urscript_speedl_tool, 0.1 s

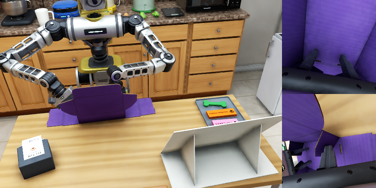R -318 786 980, 61 77 -19, -79 59 -17, 0. L -138 825 1051, 0 100 0, -15 0 99, 60. Base. Camera 840, -1 57 82, 100 3 0

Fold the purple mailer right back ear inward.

speedl(in_tool([0.035, -0.049, 0.106, -0.10, 0.20, -0.22]), a=5) # right
rq_move(255) # right
speedl(in_tool([0.000, 0.000, 0.000, 0.00, 0.00, 0.00]), a=5) # left
rq_move(117) # left
set_base([0.000, 0.000, 0.00])
